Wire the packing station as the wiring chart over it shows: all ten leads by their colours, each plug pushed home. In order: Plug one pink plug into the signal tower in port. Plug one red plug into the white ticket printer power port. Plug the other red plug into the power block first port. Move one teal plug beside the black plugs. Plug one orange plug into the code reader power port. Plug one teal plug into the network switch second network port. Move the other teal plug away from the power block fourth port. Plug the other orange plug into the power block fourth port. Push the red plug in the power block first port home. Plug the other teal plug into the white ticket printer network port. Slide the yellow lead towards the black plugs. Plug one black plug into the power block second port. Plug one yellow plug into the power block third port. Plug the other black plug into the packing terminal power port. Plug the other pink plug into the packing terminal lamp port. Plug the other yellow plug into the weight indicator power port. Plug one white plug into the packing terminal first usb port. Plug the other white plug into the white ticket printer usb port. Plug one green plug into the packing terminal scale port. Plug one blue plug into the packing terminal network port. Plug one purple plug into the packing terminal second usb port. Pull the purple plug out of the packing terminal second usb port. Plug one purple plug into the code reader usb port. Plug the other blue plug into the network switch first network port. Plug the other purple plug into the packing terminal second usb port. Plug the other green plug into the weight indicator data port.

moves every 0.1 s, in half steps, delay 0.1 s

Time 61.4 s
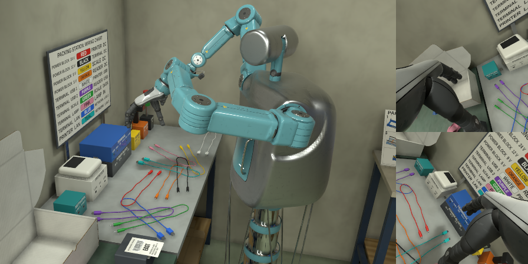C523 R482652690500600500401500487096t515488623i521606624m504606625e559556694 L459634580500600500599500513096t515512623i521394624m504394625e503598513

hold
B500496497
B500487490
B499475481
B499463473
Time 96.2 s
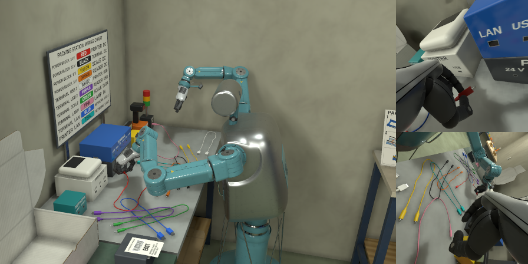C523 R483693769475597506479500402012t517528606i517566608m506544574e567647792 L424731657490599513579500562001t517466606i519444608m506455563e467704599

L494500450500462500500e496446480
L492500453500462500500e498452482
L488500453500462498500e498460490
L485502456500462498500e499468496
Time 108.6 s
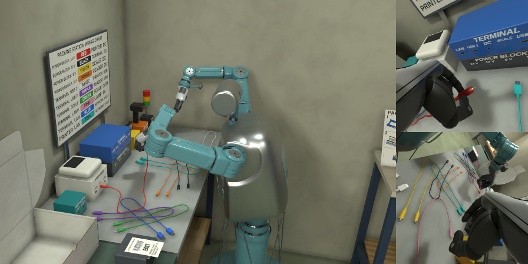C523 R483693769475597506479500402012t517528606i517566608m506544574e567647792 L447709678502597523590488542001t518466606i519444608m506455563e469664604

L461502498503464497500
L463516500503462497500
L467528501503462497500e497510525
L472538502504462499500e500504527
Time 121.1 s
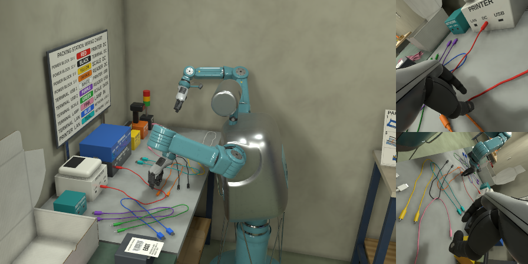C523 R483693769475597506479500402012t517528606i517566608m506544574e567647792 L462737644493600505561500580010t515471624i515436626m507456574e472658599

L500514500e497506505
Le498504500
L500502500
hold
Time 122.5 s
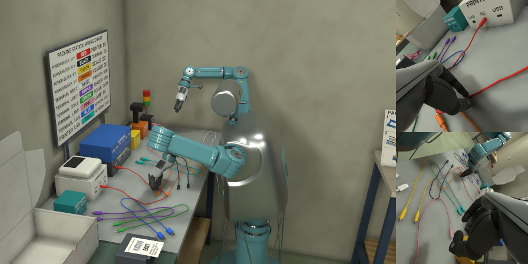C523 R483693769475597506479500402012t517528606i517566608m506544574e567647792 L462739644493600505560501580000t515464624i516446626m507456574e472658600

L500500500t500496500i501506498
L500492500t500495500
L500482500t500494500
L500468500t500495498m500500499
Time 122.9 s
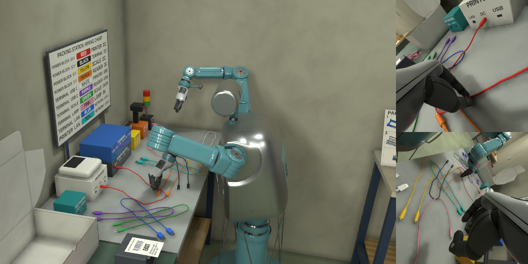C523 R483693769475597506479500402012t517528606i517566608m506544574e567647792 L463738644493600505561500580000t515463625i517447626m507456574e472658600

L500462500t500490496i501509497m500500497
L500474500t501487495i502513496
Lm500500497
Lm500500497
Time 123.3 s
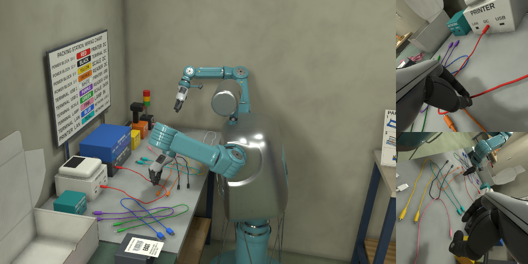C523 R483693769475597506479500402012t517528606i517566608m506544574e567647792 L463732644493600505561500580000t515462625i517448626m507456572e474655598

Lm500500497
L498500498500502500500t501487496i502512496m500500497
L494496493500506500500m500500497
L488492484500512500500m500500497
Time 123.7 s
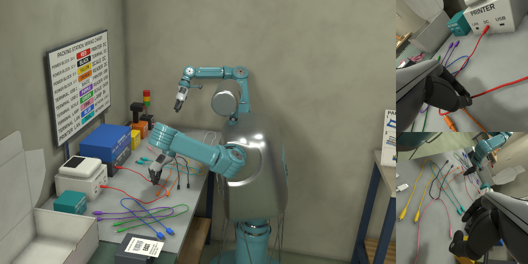C523 R483693769475597506479500402012t517528606i517566608m506544574e567647792 L462732644493600505561500579000t516461625i518450625m507456568e474655598

L482488473500520500500m500500497
L474488465500528500500i500512495m500500497
L468492458500532502500
L466500456500534500500m500499498
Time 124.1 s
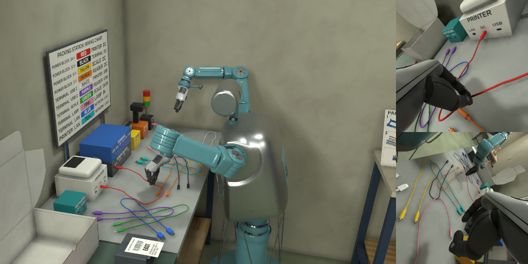C523 R483693769475597506479500402012t517528606i517566608m506544574e567647792 L459729639494600506571500570000t517461625i519449626m507456565e476654588

L466510456500532500500e530518422
L471520459500528500500
L479530470500522500500
L488534480500514500500e505536468
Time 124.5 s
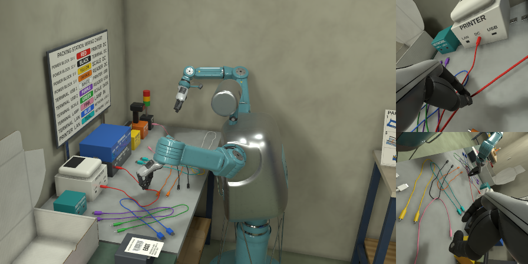C523 R483693769475597506479500402012t517528606i517566608m506544574e567647792 L452731631495600507585500552000t516460625i518449626m507455563e482659572

L496532489e497534484
L501526494e493528495
hold
hold
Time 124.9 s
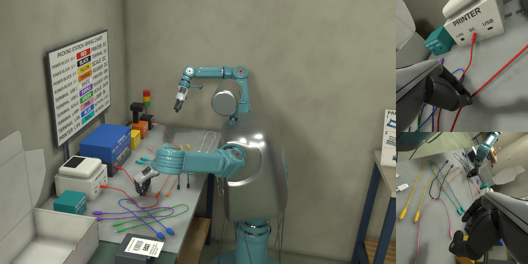C523 R483693769475597506479500402012t517528606i517566608m506544574e567647792 L450737628496600508589500546000t516460625i518449626m507455563e482665568

hold
L500500500500500500500
hold
hold
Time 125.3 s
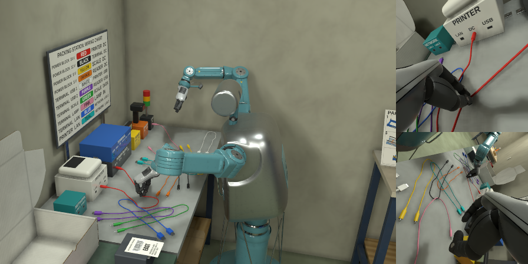C523 R483693769475597506479500402012t517528606i517566608m506544574e567647792 L449737628495600508589501546000t516460625i518449626m507455563e482665568

hold
hold
L500500500500500500500
hold
hold
hold
L500500500500500500500
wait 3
Li501512496
Lt499495498i499504498m500501503
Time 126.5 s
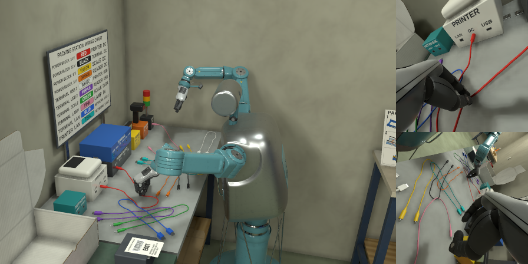C523 R483693769475597506479500402012t517528606i517566608m506544574e567647792 L449737629495600508589501545000t516460625i518449626m507455563e482665568

Lt499506499i498492500m500502507
Lt499513500i497485500m500500508
Lt499514500i498484500m500500506
Lt499509500i498490500m500500505
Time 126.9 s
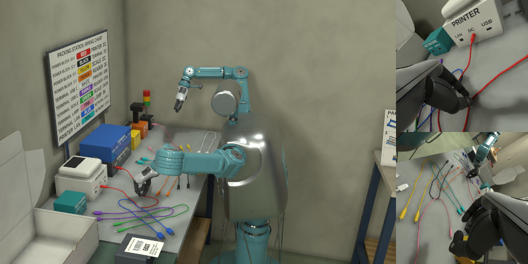C523 R483693769475597506479500402012t517528606i517566608m506544574e567647792 L449737629495600508589501545001t516465624i517442626m507457569e482665568

hold
hold
L500498500
L502492498500498500500
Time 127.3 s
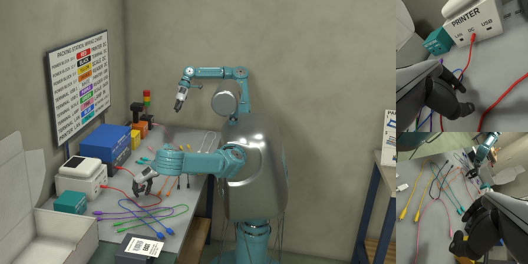C523 R483693769475597506479500402012t517528606i517566608m506544574e567647792 L449737629495600508589501545014t515474624i515433626m507457574e482665568

L503480495498498498500
L503454497
L503434495500498500500
L501440487505496503500
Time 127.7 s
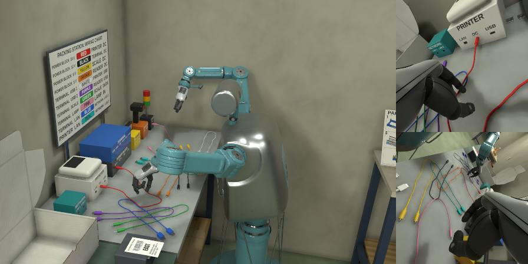C523 R483693769475597506479500402012t517528606i517566608m506544574e567647792 L450731628495600507589501546015t515474624i515433626m507457574e483663567

L499452476509492504500
L498442460516488509500e552502446
L497424446521484514500e567518431
L496416435524480515500e572540423
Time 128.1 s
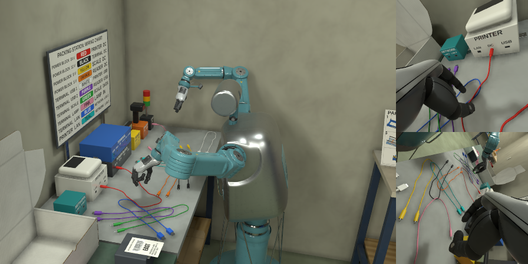C523 R483693769475597506479500402012t517528606i517566608m506544574e567647792 L449718622489598516585501552015t515474624i515433626m507457574e491662559

L495418427524480517500e571554432
L493422420525480519500e573558441
L495430411525478519500e571564450
L493440409523480520500
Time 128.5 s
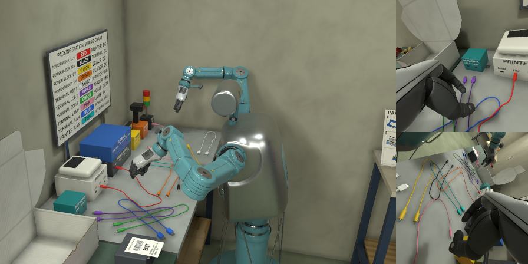C523 R483693769475597505479500402012t517528606i517566608m506544574e567647792 L447698604471590533575500566015t515474624i515433626m507457574e511676542

L492450416518482519500
L495460438513486514500
L498474460508490509500
L498488480503494505500
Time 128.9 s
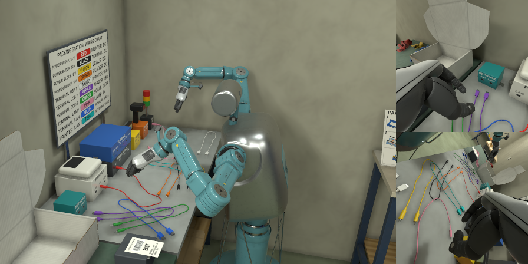C523 R483693769475597506479500402012t517528606i517566608m506544574e567647792 L446690591459583538568500573015t515474624i515432626m507457574e519683538

hold
L500500500
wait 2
Rt501497505i499504507
Rt501485515i498517516
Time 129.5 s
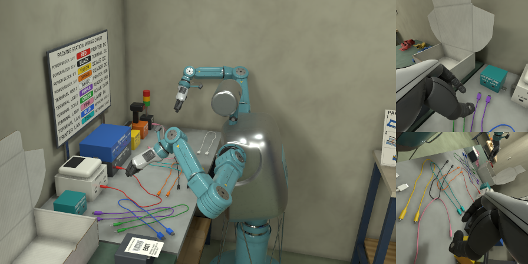C523 R483693769475597506479500402012t517528606i517566608m506544574e567647792 L446689589457582538567500574015t515474624i515432626m507457574e521685537

Rt500473517i498531515
Rt498466511i499530508
hold
Rt498487499i501509498
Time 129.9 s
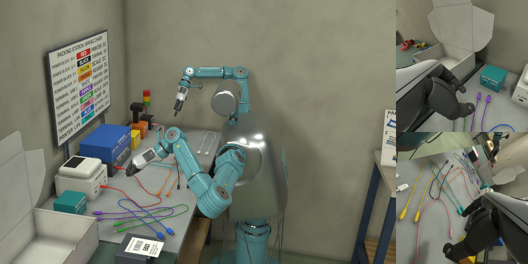C523 R483693769475597506479500402053t517502624i515597625m506544574e567647792 L446689589457582538567500574015t515474624i515432626m507457574e521685537

Rt499495499
hold
Ri500503499 B500501500
B500508500
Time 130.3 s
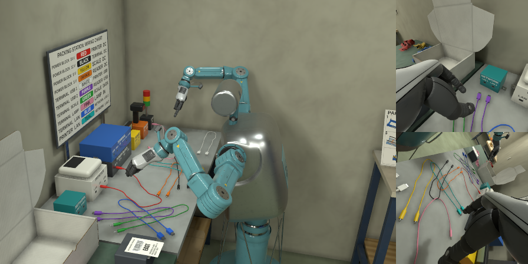C523 R483693769475597506479500402069t515488623i516602625m506544574e567647792 L446689589457582538567500574015t515474624i515432626m507457574e521685537

B500522500
Rt500499500 B500537499
B501549499
B501556499
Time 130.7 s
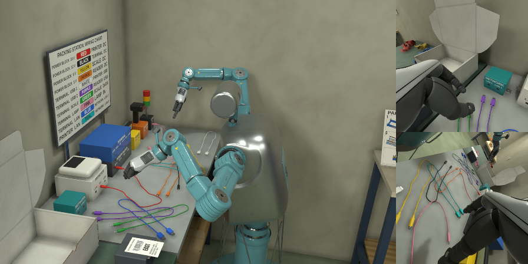C523 R481693761475597505479500402071t515488623i515604624m506544574e565647784 L444689582457582538567501574015t515474624i515432626m507457574e519685529

B501558498
B500554498
B500545499
B500532499
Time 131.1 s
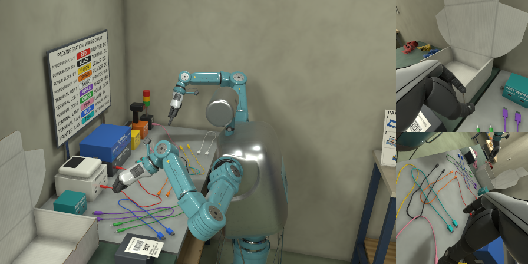C523 R476693737475597506479500402071t515488623i515604624m506544574e561647760 L438689558458582538568500574015t515474624i515432626m507457574e513685505

B500517500
hold
hold
hold
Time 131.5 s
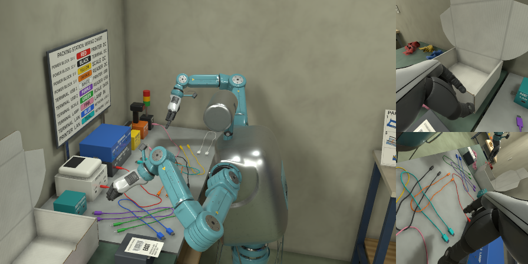C523 R474693728475597506479501402071t515488623i515604624m506544574e559647751 L436689549458582539568500574015t515474624i515432626m507457574e511685496

hold
hold
hold
hold
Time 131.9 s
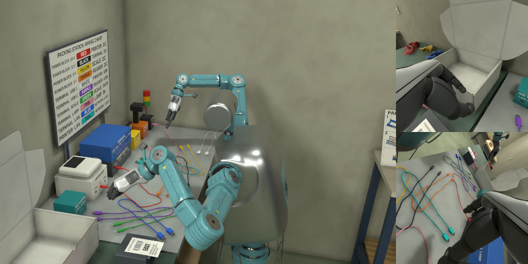C523 R475693728475597506479500402071t515488623i515604624m506544574e559647751 L436689549458582538568500574015t515474624i515432626m507457574e511685497

R489506494501502504500t500507501i500493501
R475514487502502508500t500513501i500488501
R457526473503502514500t500513501i500489500
R442534461505504521500t500511501i500493499
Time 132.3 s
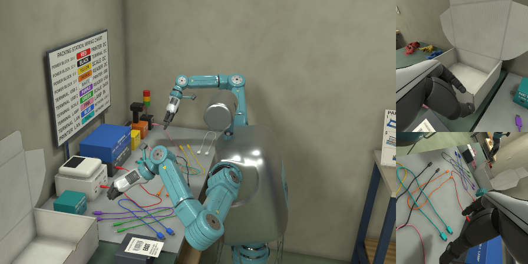C523 R471695727471596507478500403058t515495624i515593627m506544574e558647751 L436689549458582538568501574015t515474624i515432626m507457574e511685497

R434542453506506525500i500493499
R432548449506506527500t500504498i500488500
R434558453506506529500t500508499i500488500
R439568456506506529500t500510500i500488500
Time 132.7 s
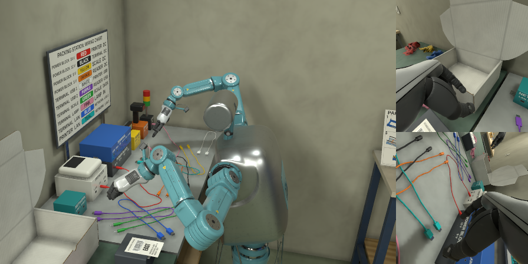C523 R456704717456589513474501404042t516505625i516582625m506544574e550646750 L436689549458582538567501574015t515474624i515432626m507457574e511685497

R448580460508506529500t500511500i500489500
R453586465508506527500t500511500i500495500
R461586470508506525500t500509500i500496500
R468580474505504523500t500501499i500496499
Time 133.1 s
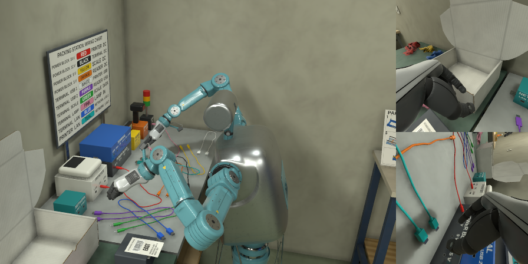C523 R445720709440578520469501405024t515519624i516571626m506544574e538646747 L436689549458582538567501574015t515474624i515432626m507457574e511685497

R478562482503502516500t501512498i502482496m500500498
R488542490502502510500t500503500i500499500m500500501
R495520495t499503501i499504501m500500501
hold
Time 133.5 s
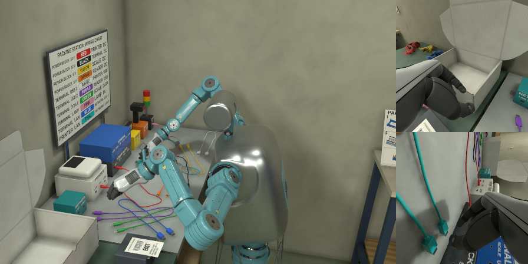C523 R440732706433571523467500406013t516526624i516563624m506544574e527649745 L436689549458582538568501574015t515474624i515432626m507457574e511685497

hold
hold
R498518502500498500500
R499534504500496500500
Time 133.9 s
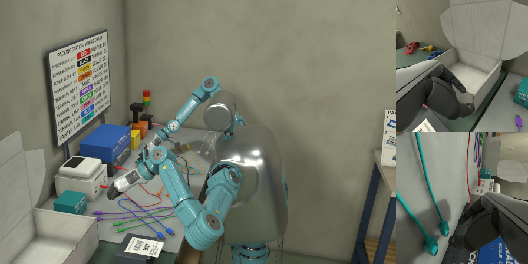C523 R440732706433571523467500406016t515525625i515568625m506544574e526650745 L436689549458582538568500574015t515474624i515432626m507457574e511685497

R501536504
R502524502500498500500
R500514500
hold
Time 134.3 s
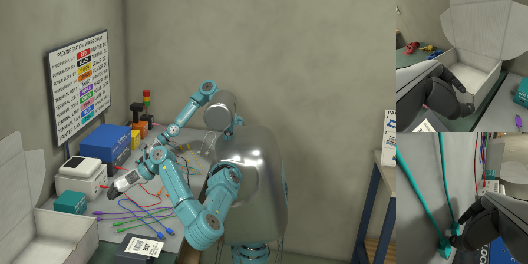C523 R440739707433571522469500405016t515525625i515568625m506544574e525655747 L436689549458582538568500574015t515474624i515432626m507457574e511685497

R500504500
hold
hold
Rt501500500
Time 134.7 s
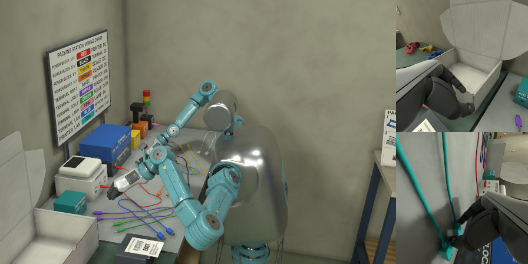C523 R440739707433571522469500405016t514525625i515568625m506544574e524656748 L436689549458582538568500574015t515474624i515432626m507457574e511685497

Rt501503500i500499500
Rt501506500i500495500
Rt501506500
Rt501506500i500495500
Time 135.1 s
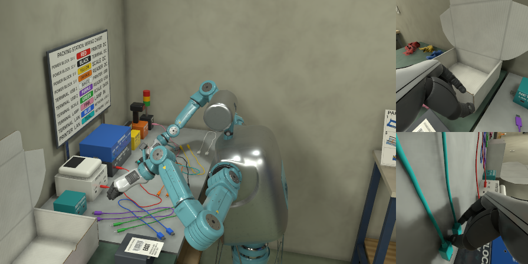C523 R440739707433571522469500405012t515528625i515566625m506544574e524656748 L436689549458582538568500574015t515474624i515432626m507457574e511685497

Rt500506500i500495500
Rt500506500i500495500
Rt501506500i501494500
Rt501505498i501495498m500500499
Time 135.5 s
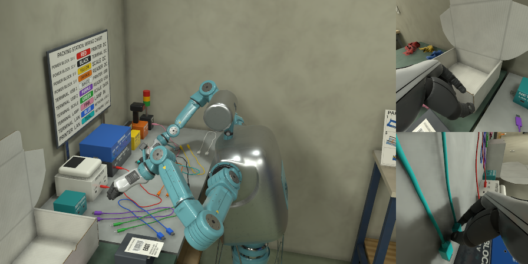C523 R440739707433571522469500405005t514533625i515562626m506544574e524656748 L436689549458582538568500574015t515474624i515432626m507457574e511685497

Rt502510496i502491496m500500497
Rt502512496i502489496
Rt501508498i501493498m500500497
R500496500t501505499i501494499m500500497
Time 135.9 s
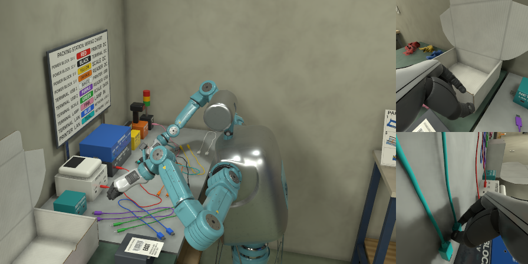C523 R440739707433571522469500405003t515534624i516561625m506544572e524656748 L436689549458582538568500574015t515474624i515432626m507457574e511685497

R500488500m500500497
R500472500m500500497
R500460500i500494498m500500497
R500468500
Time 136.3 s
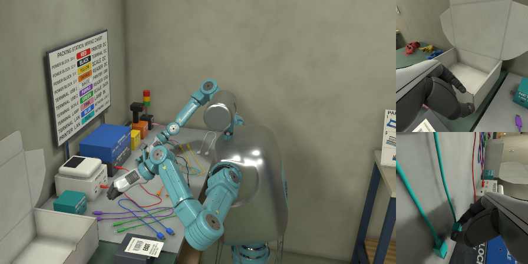C523 R440735707433571522469500405004t515533625i516561626m507544568e526654747 L436689549458582538568500574015t515474624i515432626m507457574e511685497

R500486500
hold
hold
R507496492500494500500
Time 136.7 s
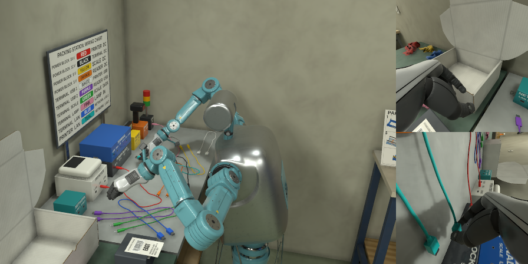C523 R440732707433571522469500405004t515533625i515561625m507544567e528652747 L436689549458582538568500574015t515474624i515432626m507457574e511685497

R515490484500486500500
R527488472500478500500
R540490458500470500500
R548496449500464500500
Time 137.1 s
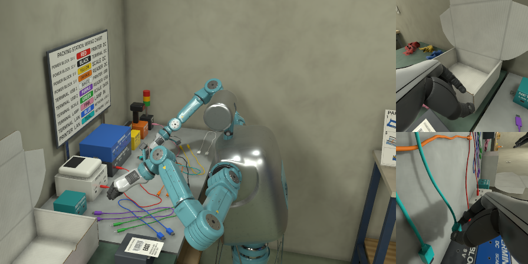C523 R444730702431571514481500402004t515533625i515561625m507544567e531654750 L436689549458582538568500574015t515474624i515432626m507457574e511685497

R554500445500460500500t500507497m500500498
R555500443500460500500t500508497i501493498m500501498e520550526
R553500443500460500500t500510497i501491497m500501498e515550523
R553500443500460500500t501511497i502490497m500501498
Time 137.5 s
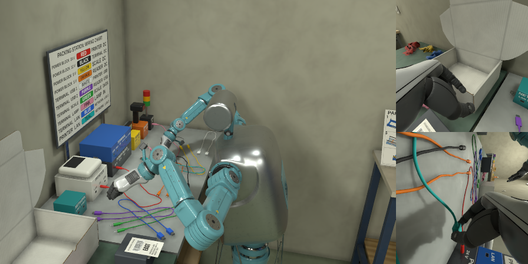C523 R457730688430571491513501401004t514534624i515561625m507545565e536665756 L436689549458582538568500574015t515474624i515432626m507457574e511685497

R553500443500460500500t502512497i502489497
R553500443500460500500t502513496i502488496
R553500441500460500500t501509497i501491497m500500499
R553502441500460500500t501505498i500494498
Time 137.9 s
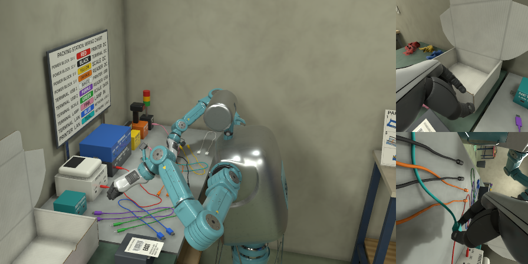C523 R469730675435570472541501409004t514534624i516561625m507545563e535670757 L436689549458582538568500574015t515474624i515432626m507457574e511685497

R553500441500460500500t501505499m500499501
R551500442500460500500i501495499
R551500442500460500500
R551502442498460500500e457508483
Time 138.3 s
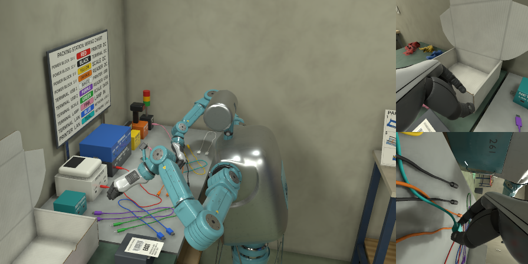C523 R478730663444570456563502422005t514533624i516561625m507544564e530671756 L436689549458582538568501574015t515474624i515432626m507457574e511685497

R551500442498460500500e452508478
R551500442500460500500e447506473
R549502442500460500500
R548500440500460500500
